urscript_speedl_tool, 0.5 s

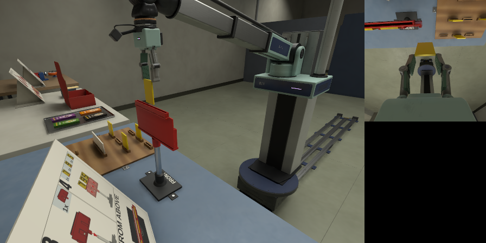R -104 96 605, 0 100 1, -64 0 77, 47. Camera 419, -1 39 92, 100 3 0

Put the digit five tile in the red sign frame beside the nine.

speedl(in_tool([0.061, -0.039, 0.007, 0.00, 0.00, 0.00]), a=5)
rq_move(156)
